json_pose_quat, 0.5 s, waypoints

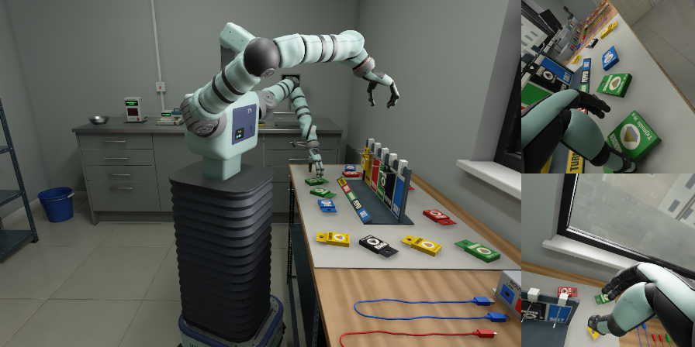R 565 12 431, 2 34 -94, 100 0 2, 34, tips 12 16 104, 18 63 105, 3 63 105. L 283 328 60, 0 0 -100, -71 70 0, 71, tips 12 2 104, 18 -81 105, 3 -81 105. Base. Camera 650 -1030 538, -41 85 -33, 90 43 0
{"right": {"position": [0.565, 0.012, 0.431], "rotation": [0.115, -0.693, -0.699, -0.131], "gripper": 0.034, "thumb": [0.012, 0.016, 0.104], "index": [0.018, 0.063, 0.105], "middle": [0.003, 0.063, 0.105]}, "left": {"position": [0.283, 0.328, 0.060], "rotation": [0.000, 0.387, -0.922, 0.002], "gripper": 0.071, "thumb": [0.012, 0.002, 0.104], "index": [0.018, -0.081, 0.105], "middle": [0.003, -0.081, 0.105]}, "base": [0.000, 0.000, 0.000]}

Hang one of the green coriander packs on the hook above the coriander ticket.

{"right": {"rotation": [0.115, -0.693, -0.699, -0.132], "index": [0.018, 0.062, 0.105]}, "left": {"position": [0.283, 0.327, 0.033], "gripper": 0.064, "thumb": [0.012, -0.004, 0.104], "index": [0.018, -0.075, 0.105], "middle": [0.003, -0.076, 0.105]}}
